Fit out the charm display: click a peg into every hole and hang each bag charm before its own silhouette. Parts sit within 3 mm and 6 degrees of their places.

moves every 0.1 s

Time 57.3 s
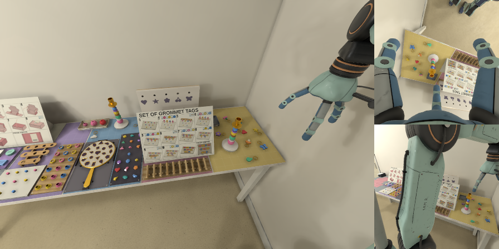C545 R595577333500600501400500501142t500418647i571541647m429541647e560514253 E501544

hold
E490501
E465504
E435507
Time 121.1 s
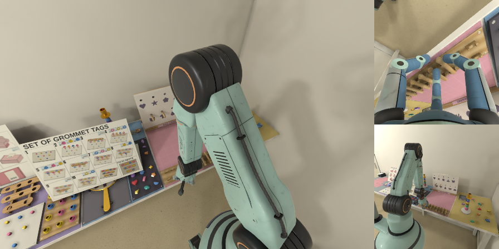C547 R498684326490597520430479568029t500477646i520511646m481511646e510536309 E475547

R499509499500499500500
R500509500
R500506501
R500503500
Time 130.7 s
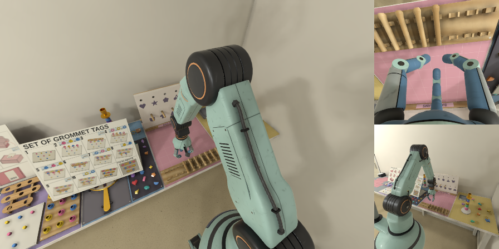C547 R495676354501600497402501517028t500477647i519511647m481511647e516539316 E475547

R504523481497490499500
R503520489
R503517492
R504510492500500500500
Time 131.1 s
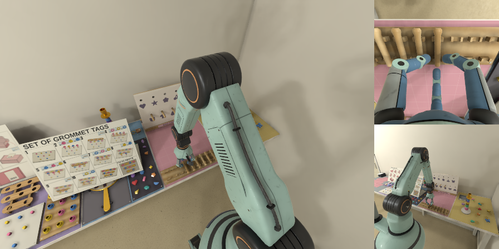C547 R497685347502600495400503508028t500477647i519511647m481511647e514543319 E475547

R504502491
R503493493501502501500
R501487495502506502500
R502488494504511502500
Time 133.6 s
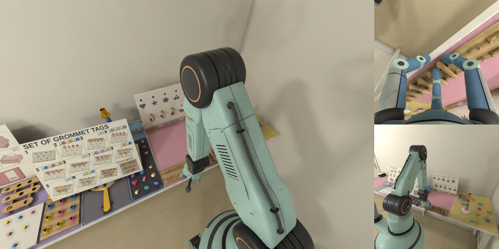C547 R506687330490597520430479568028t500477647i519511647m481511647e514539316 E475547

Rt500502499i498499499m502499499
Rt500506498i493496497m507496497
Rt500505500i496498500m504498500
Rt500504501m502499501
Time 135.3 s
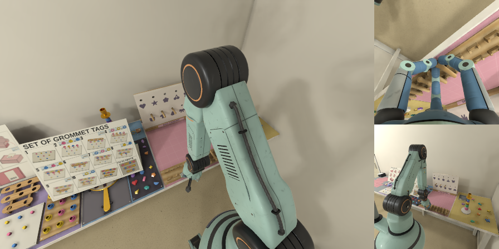C547 R506685330490597520430479568008t500492644i513504645m487505645e515538315 E475547

R497479506
R496476512500500501500
R496476521499500501500
R496478531498501500500
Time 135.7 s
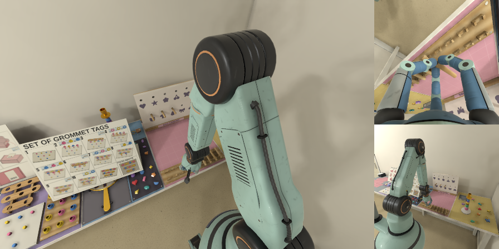C547 R504675337489598519430479569008t500492644i513504645m487505645e520530308 E475547

R498480544498502499500
R500483553499502499500
R501485559499502500500
R502486561499502500500
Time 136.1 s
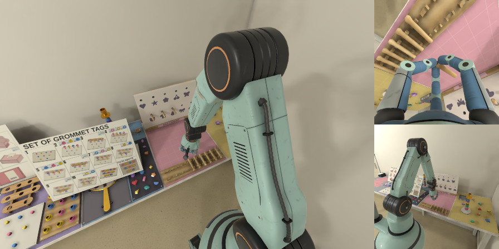C547 R504667361491598517432481571008t500492644i513504645m487505645e525530309 E475547

R503487561500502499500i489498496
R503487561
R503488561501502500500
R502488560
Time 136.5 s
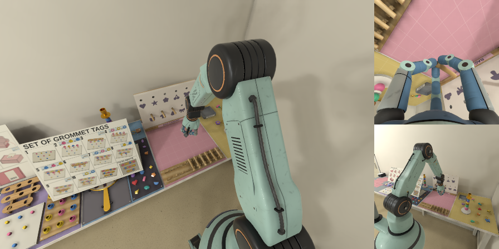C547 R505662384492598517434482573008t500492644i513504646m487505645e527536318 E475547

R501489560501501500500i489498495
R499489560501501501500m511498496
R496491555502501501500
R494494548502501501500
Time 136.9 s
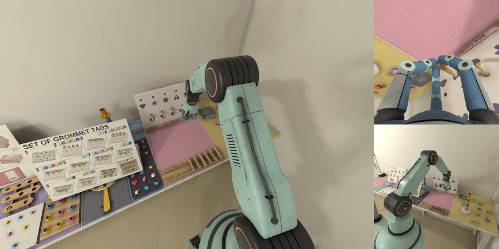C547 R504657412491598518435481574008t500492644i513504646m487506646e528548329 E475547

R493496535m511497495
R494498521502500501500i489499495
R496499509m511496494
hold
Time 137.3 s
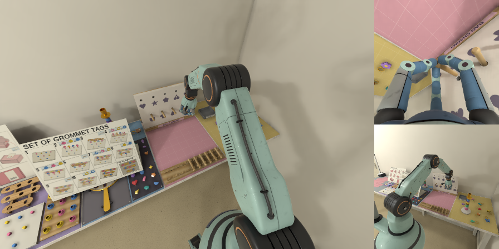C547 R502657420490598519435479573007t500492644i513504646m487506646e527555334 E475547

R500500500
hold
hold
R499499502502501501500
R498498505503502501500
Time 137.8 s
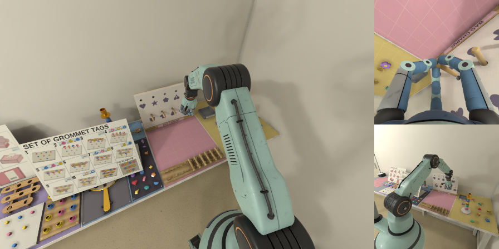C547 R501657420489597520436478574007t500492644i513504646m487506646e527554333 E475547

R497498507502502501500
R496499508
R497500507
R498500505
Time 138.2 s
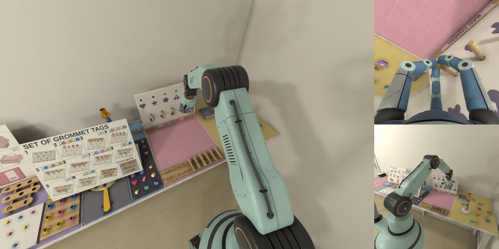C547 R500656423489597522437476574007t500492644i513504646m487506646e526556334 E475547

R499500503i488500495
R499500501501500500500
hold
hold
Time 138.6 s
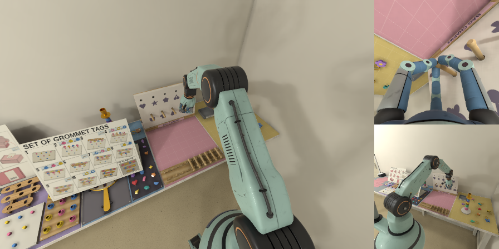C547 R500656424489597523437475574007t500492644i512504646m487506646e526557335 E475547

R499500504t500503498i486499493m513495493
R497499507t500507496i482496490m518493490
R496499510t500508496i481496490
R495499511m519492489
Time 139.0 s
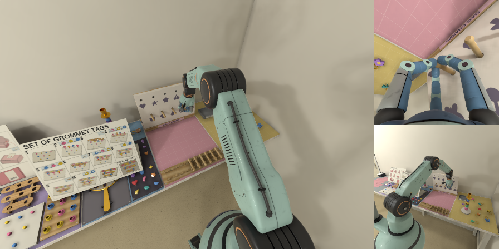C547 R499656426489597523437476574006t500492643i512503645m487504645e526559336 E475547

R495499511m518494490
R495500510
R496499509t500510495i482500491
Rt500511494i483496491m517495491
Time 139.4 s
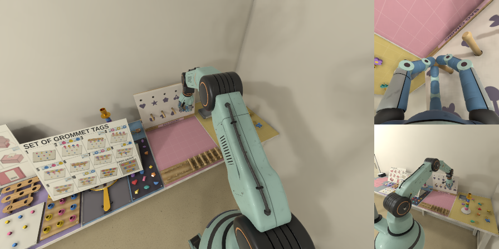C547 R497655429489597522437476574007t500487646i511502644m489501644e525562338 E475547

hold
R497501506i488494492m516498491
R498501505
R499501502
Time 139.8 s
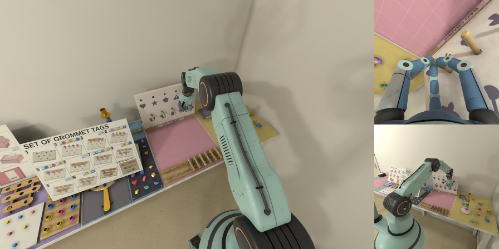C547 R497655429489597522438476574007t500485646i509502643m489499644e525562338 E475547

R501501498t500512494i491496495m511498494
R502499496t500504498i497498498m504499498
R502497495t500497501i501499500m499499500
Rt500494501i504500500m497500500
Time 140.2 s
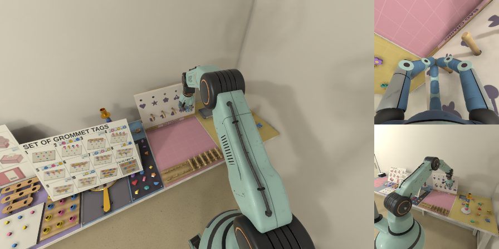C547 R498655427489597523438475574006t500488645i508504643m488501644e526559336 E475547

R501499498t500493501m497501500
Ri504502501m496503500
Ri504504502m497506501
Ri504504502m498507501
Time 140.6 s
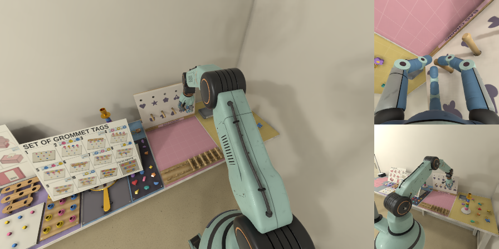C547 R498654426489597523437475574015t500481646i512504644m485502644e526558336 E475547

R500499500t500496500i507506502m496508502
R501494498
R503488496t500497500i504503501
R503487494500498500500
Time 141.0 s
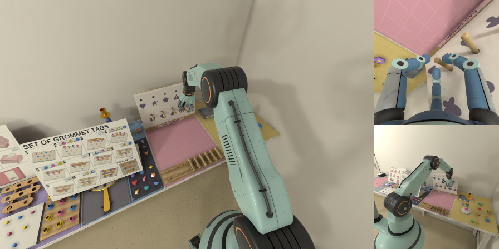C547 R499653426489597523437475574027t500478646i518510646m481510646e526556334 E475547

R502491491501496499500
R502499481501492497500
R502507469499488496500
R502514457497486495500
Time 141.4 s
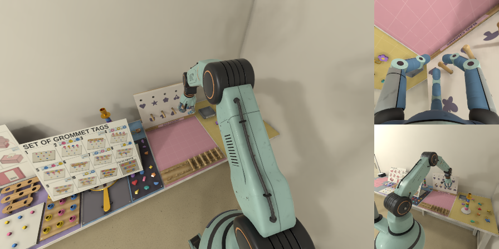C547 R500650419490597523430476568028t500477646i519511646m481511646e527549330 E475547

R502518449495485495500
R502519444494485495500
R503520443494486495500
R503521443493486495500
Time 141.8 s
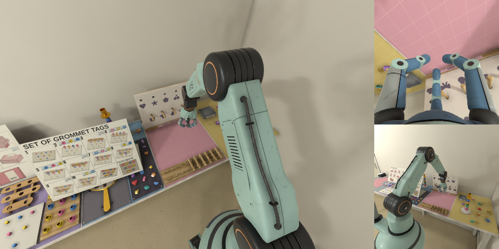C547 R501660393493599514414487550028t500477646i519511646m481511646e526541322 E475547

R503522444493486495500
R503523445493486496500
R503524445492485496500
R504525448492484496500
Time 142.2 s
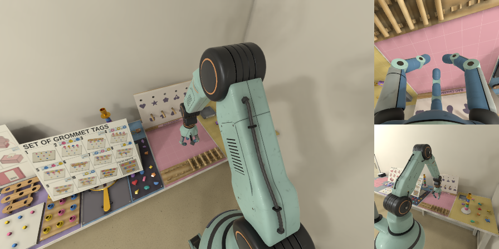C547 R503670369498600503405497530028t500477646i519511646m481511646e523538318 E475547

R503526453493484497500
R503526466495486498500
R502524479497489499500
R502520488498494500500
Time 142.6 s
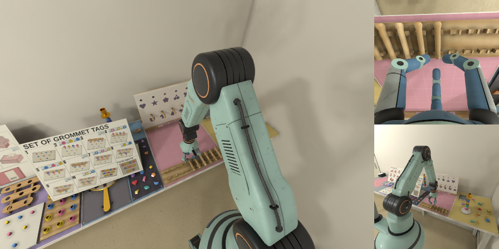C547 R505681353502600496400502510028t500477646i519511646m481511646e519541320 E475547

R503516493
R504510492
R505503491
R504493493501503500500
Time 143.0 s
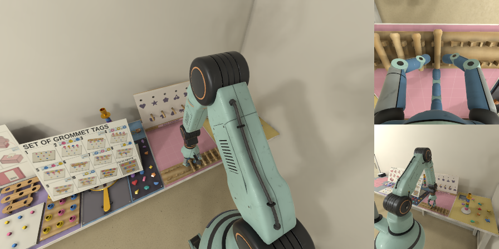C547 R506686349502600495400502508028t500477646i519511646m481511646e519543322 E475547

R503487496503506500500
R503488495505511501500
R505493491506516502500
R508497487507521504500
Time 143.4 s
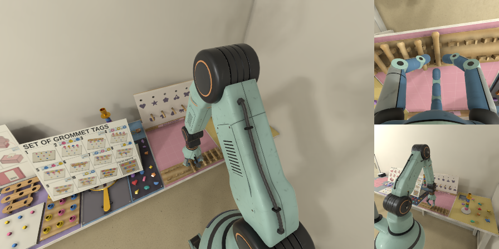C547 R507681347500600501402500521028t500477646i519511646m481511646e521538317 E475547

R509499484508524505500
R509499482508525506500
R509498481508525507500
R508499483506521507500
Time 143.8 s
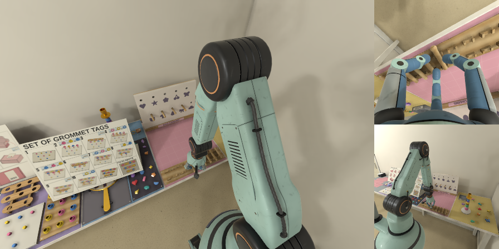C547 R512681340494599515419486557028t500477646i519511646m481511646e523534314 E475547

R506501485504516506500
R504507488502509504500
R503511491
R502508496
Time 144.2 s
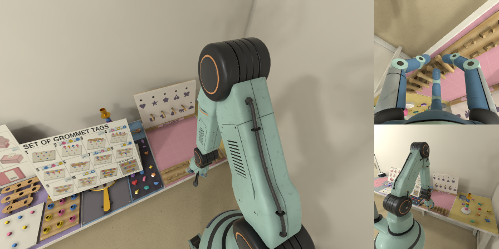C547 R514683334490597520430479568028t500477646i519511646m481511646e523535315 E475547

R501503499500500500500
R500500500
hold
hold
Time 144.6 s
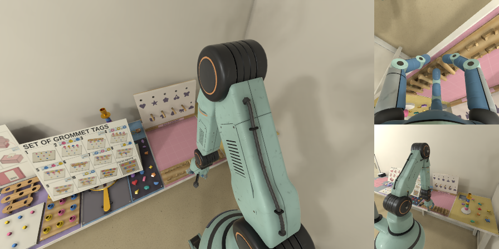C547 R514684334490597520430479568028t500477646i519511646m481511646e522536316 E475547

hold
R499505500500501500500
R499509500500502500500
R499509500
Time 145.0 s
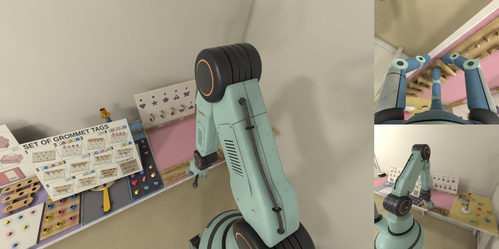C547 R514686334491597520431479569028t500477646i519511646m481511646e521538318 E475547

R500506500
hold
hold
R500500500t500505500i496498500m505498500
Ri497499500m503499500
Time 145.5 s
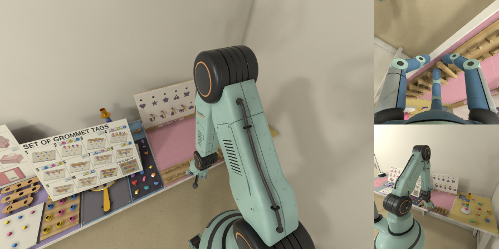C547 R514687334491597520431479569027t500478646i519510646m481510647e521539319 E475547

Rt500504499i495497498m506497498
Rt500503500i497498500m504498500
Rt500504501i497498501
Rt500503501m500500501
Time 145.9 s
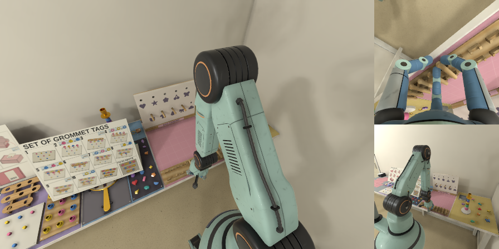C547 R514687334491597520431479569017t500483646i515508646m486508646e521539319 E475547

Rt500504500i501501500m498501500
Rt500502499i497499499m503498499
Rt500504497i493496496m508495496
Rt500507496i488494494m513493494
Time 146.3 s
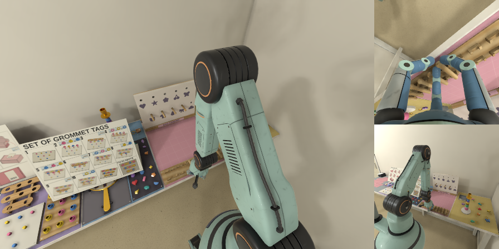C547 R514687334491597520431479569013t500487646i514507646m486507646e521539319 E475547

Ri488494494m512494494
Ri489496495
hold
hold
R500493501
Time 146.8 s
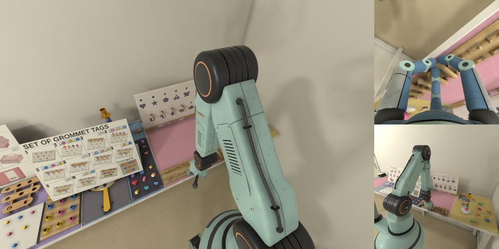C547 R514687334491597520431479569008t500491644i513504645m487504645e521539319 E475547

R499485502
R497478506i489498495
R496475513
R497476524499501499500
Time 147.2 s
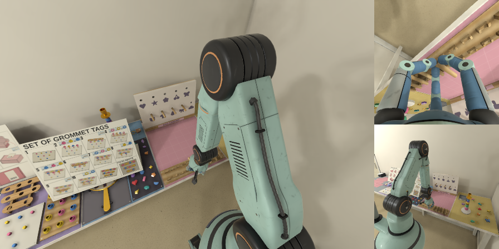C547 R513678337491597520431479569008t500491644i513504645m487504645e524532312 E475547

R499479534498501498500
R502481547498502497500
R505483557498503498500
R507485562499502499500
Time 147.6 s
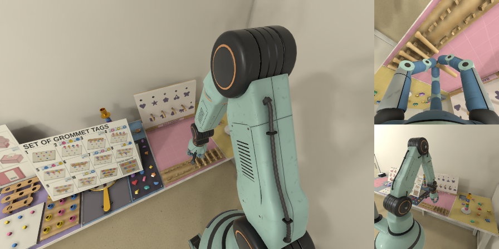C547 R513670356494598517433483572008t500491644i513504645m487504645e528530311 E475547

R508486563499502499500
R509487563499502499500m511497495
R509488562
R509488563500502500500
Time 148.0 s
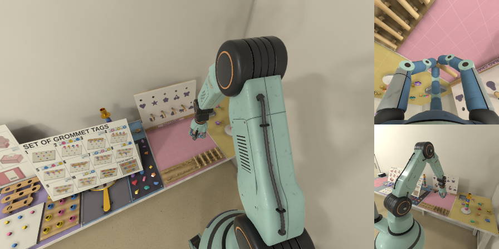C547 R516665380496599516434485574008t500491644i513504645m487504645e532536319 E475547

R509488563
R507488563501501501500
R505489561501501502500
R501491556501501502500i489499495
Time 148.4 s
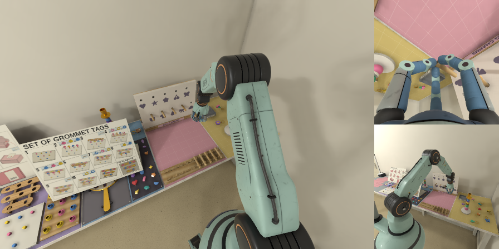C547 R520659411494599515436485575008t500491644i513504645m487504645e534548331 E475547

R498493549502500502500
R495496536
R495498523502500501500m512497495
R497499511
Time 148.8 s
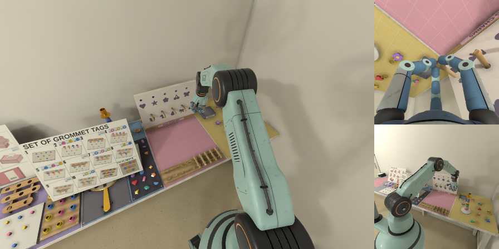C547 R518657427492598516436483575008t500491644i513505645m487505646e534560338 E475547

hold
hold
hold
R498499502502498501500
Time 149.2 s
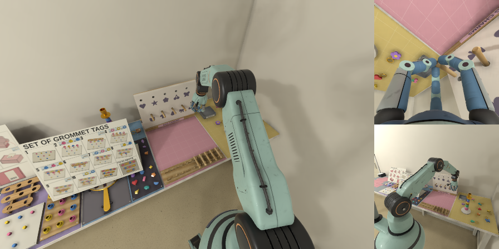C547 R518657428492598517436482575008t500491644i513505645m487505646e534560339 E475547

R497498505504497502500
R497498507504498502500
R497499508503498501500
R497500508
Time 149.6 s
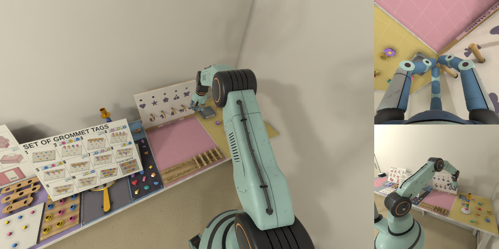C547 R517656431489597521434477572008t500491644i513505645m487505646e535560339 E475547

R497500506
hold
Rm512498494
Rt500502499
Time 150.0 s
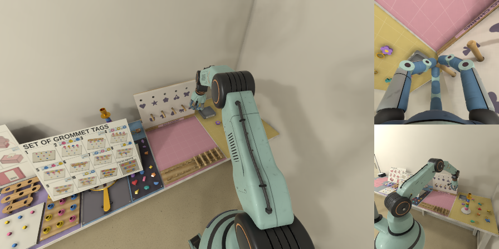C547 R516656432489597522434477571008t500491644i513505645m488504646e534562339 E475547

hold
Ri488499495
R500500501
R499500502t500506497i484496492m517495491
R498500505t500508496i481494490m519494489
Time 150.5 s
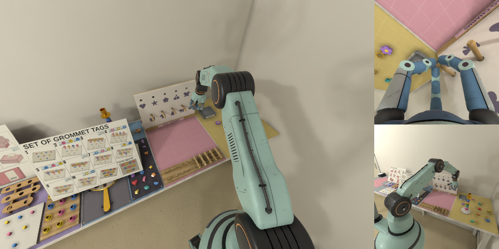C547 R516656433489597521434477571007t500491644i513504645m488504645e534562340 E475547

R496500509
R494500511m519494489
R494499511i481496490
R494498511t500509495m519496489
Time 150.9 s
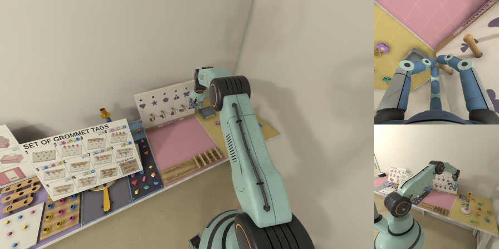C547 R514656436489597521434478572007t500489644i513502645m488502645e533566342 E475547

R495499510m519497490
Ri482495490m517495490
hold
hold
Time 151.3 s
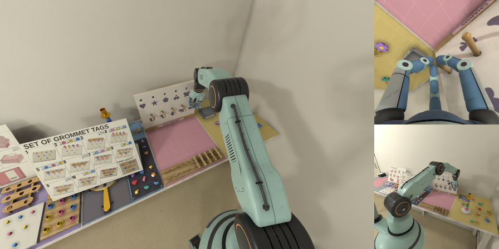C547 R514655437489597521434478572009t500485646i511501644m489499644e533568343 E475547

hold
R499501502
R501501498t500512495i490497495m512497494
R501499496t500504498i498498499m505500498
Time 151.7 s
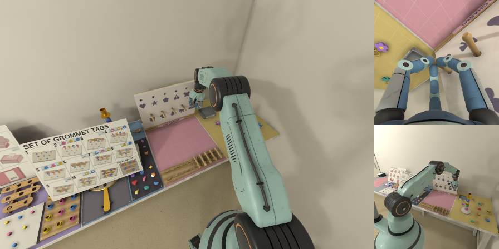C547 R514655436489597521434477571007t500486646i508503644m489499644e533566341 E475547

R502497495t500498500i503498501m499500500
Rt500495500i505499500m498501499
R501499498i505500500m497501500
Ri504502500m496502500
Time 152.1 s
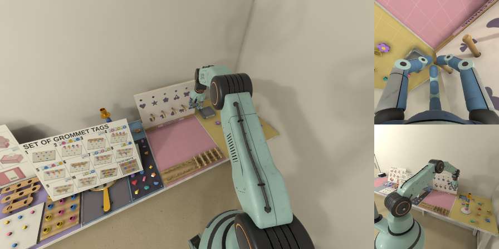C547 R515654435489597522434477571013t500482646i513502644m487500644e534564340 E475547

Ri504505502m496506502
Ri503506502m497507502
R500499500t500496500i506507502m495509502
R501493498i505505501
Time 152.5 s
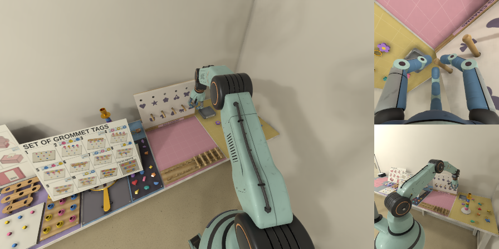C547 R515654434489597521434477571023t500479646i517509646m483508646e534564340 E475547

R502488496t500497501i503503501m497504501
R503487493500498499500
R502491489500496498500
R500499478499492497500i500501500m500501500
